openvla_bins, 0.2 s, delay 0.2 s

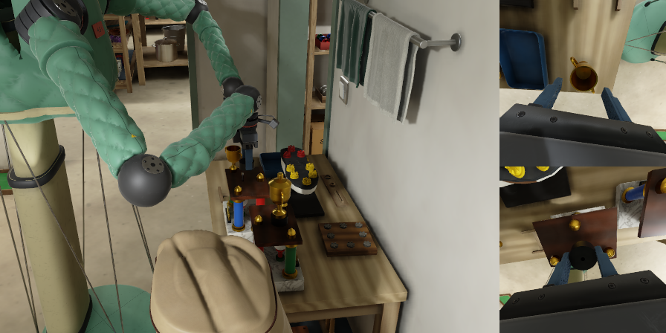R -8 -14 1610, 1 89 46, 19 45 -87, 45. L -63 -110 2015, 0 89 46, -100 -1 2, 74. Base. Camera 980, 0 -89 -46

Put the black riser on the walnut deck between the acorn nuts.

127 129 130 128 130 129 81 128 128 128 128 128 128 172 128 128 128
